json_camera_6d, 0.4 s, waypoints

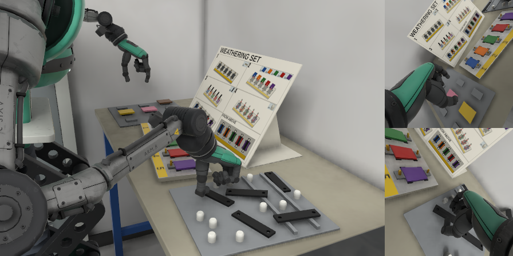R 47 140 745, 0 94 35, 69 -25 68, 16, tips 17 25 106, 17 68 106, 6 43 73, -10 40 65, -21 39 59. L -195 -176 1192, 0 94 35, -99 -4 10, 35, tips 15 -12 124, 15 -81 126, 7 -43 74, -10 -40 66, -21 -39 60. Base. Camera 413, 0 -94 -35
{"right": {"position": [0.047, 0.140, 0.745], "rotation": [-0.725, -0.242, 0.645, 0.689, -0.250, 0.681], "gripper": 0.016, "thumb": [0.017, 0.025, 0.106], "index": [0.017, 0.068, 0.106], "middle": [0.006, 0.043, 0.073], "ring": [-0.010, 0.040, 0.065], "little": [-0.021, 0.039, 0.059]}, "left": {"position": [-0.195, -0.176, 1.192], "rotation": [-0.105, 0.352, -0.930, -0.994, -0.040, 0.097], "gripper": 0.035, "thumb": [0.015, -0.012, 0.124], "index": [0.015, -0.081, 0.126], "middle": [0.007, -0.043, 0.074], "ring": [-0.010, -0.040, 0.066], "little": [-0.021, -0.039, 0.060]}, "base": [0.000, 0.000, 0.000]}

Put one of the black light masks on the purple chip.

{"right": {"position": [0.047, 0.161, 0.752], "rotation": [-0.724, -0.243, 0.646, 0.690, -0.250, 0.679], "gripper": 0.018, "thumb": [0.016, 0.023, 0.106], "index": [0.016, 0.071, 0.108], "middle": [0.006, 0.043, 0.075], "ring": [-0.010, 0.040, 0.067], "little": [-0.021, 0.039, 0.060]}, "left": {"position": [-0.196, -0.176, 1.192], "rotation": [-0.105, 0.352, -0.930, -0.994, -0.040, 0.097], "gripper": 0.035, "thumb": [0.015, -0.012, 0.124], "index": [0.015, -0.081, 0.126], "middle": [0.007, -0.043, 0.074], "ring": [-0.010, -0.040, 0.065], "little": [-0.021, -0.039, 0.060]}, "base": [0.000, 0.000, 0.000]}
